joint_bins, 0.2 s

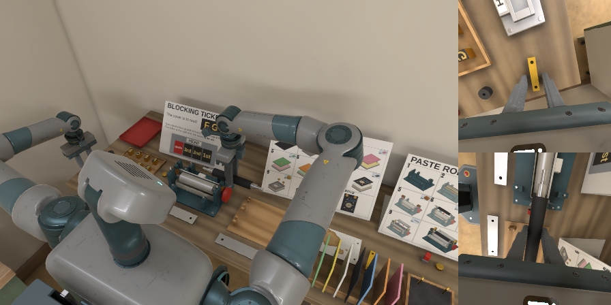R joints 107 10 -103 99 -75 78 -5, 542 45 159, -1 -1 -100, 100 1 -1, 30. L joints 83 90 -97 93 -90 76 -98, 430 689 15, 0 0 -100, -98 18 0, 34. Torso joints 670. Base. Camera -123 -306 992, 64 35 -68, 46 -89 -2

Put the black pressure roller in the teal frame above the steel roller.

127 104 133 102 132 133 127 38 128 128 128 128 128 128 128 68 128 128 128 128
